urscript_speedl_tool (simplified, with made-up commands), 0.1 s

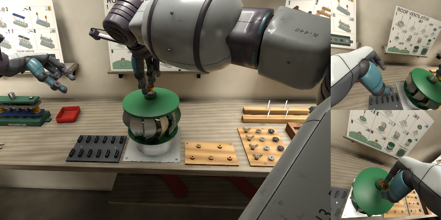R -64 315 625, -1 100 1, 40 0 92, 12, tips 22 36 153, 23 80 155, 9 56 79. L -342 306 654, 71 70 4, 4 2 -100, 40, tips 21 -17 154, 21 -99 155, 9 -54 93. Base. Camera 574, -2 55 84, 100 3 0

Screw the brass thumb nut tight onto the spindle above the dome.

right: speedl(in_tool([0.015, 0.031, 0.002, 0.00, 0.00, 0.00]), a=5)
right: rq_move(255)
right: set_thumb([0.000, 0.000, 0.000])
right: set_index([0.000, 0.000, 0.000])
right: set_middle([0.000, 0.000, 0.000])
left: speedl(in_tool([0.000, 0.000, 0.000, 0.00, 0.00, 0.00]), a=5)
left: rq_move(169)
left: set_thumb([0.000, 0.000, 0.000])
left: set_index([0.000, 0.000, 0.000])
left: set_middle([0.000, 0.000, 0.000])
set_base([0.000, 0.000, 0.00])
